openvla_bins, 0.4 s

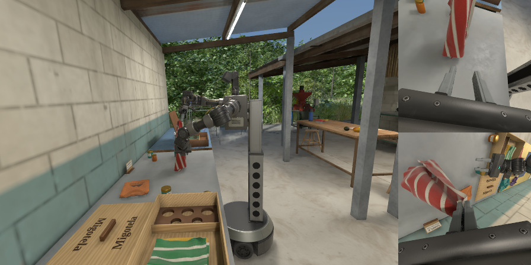R -144 -97 1564, -13 86 -49, 30 -44 -84, 2. L -108 152 1352, 0 44 90, 100 -6 3, 34. Base. Camera 602, -5 -98 -19

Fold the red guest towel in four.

136 144 162 148 99 140 4 127 128 150 110 132 129 78 128 128 128
